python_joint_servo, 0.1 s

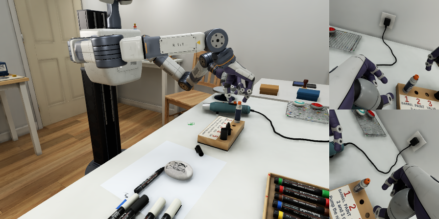R joints 93 24 -87 65 87 -58 6, 719 -82 135, 0 0 -100, 81 58 0, 22, tips 15 21 124, 15 73 126, 6 43 74, -10 40 66, -21 39 60. L joints 44 23 -34 103 29 -68 82, 659 57 121, 28 -71 -64, -93 -37 0, 11, tips 15 -28 124, 15 -65 125, 6 -44 74, -10 -41 66, -21 -39 60. Torso joints 532. Base. Camera 881 -791 350, -52 78 -35, 83 55 0
right.servo_j([1.622, 0.427, -1.511, 1.132, 1.521, -1.017, 0.098])
right.gripper.move(0.022)
right.move_thumb(0.015, 0.021, 0.124)
right.move_index(0.015, 0.073, 0.126)
right.move_middle(0.006, 0.043, 0.074)
right.move_ring(-0.010, 0.040, 0.066)
right.move_little(-0.021, 0.039, 0.060)
left.servo_j([0.768, 0.410, -0.592, 1.806, 0.509, -1.184, 1.439])
left.gripper.move(0.011)
left.move_thumb(0.015, -0.028, 0.124)
left.move_index(0.015, -0.065, 0.125)
left.move_middle(0.006, -0.044, 0.074)
left.move_ring(-0.010, -0.041, 0.066)
left.move_little(-0.021, -0.039, 0.060)
torso.move(0.532)
base.move(0.000, 0.000, 0.000)

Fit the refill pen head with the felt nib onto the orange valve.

right.servo_j([1.602, 0.538, -1.507, 1.196, 1.486, -1.011, 0.134])
right.move_thumb(0.015, 0.020, 0.124)
right.move_index(0.015, 0.074, 0.125)
right.move_middle(0.006, 0.043, 0.075)
right.move_little(-0.022, 0.039, 0.059)
left.gripper.move(0.012)
left.move_thumb(0.015, -0.028, 0.125)
left.move_index(0.015, -0.065, 0.126)
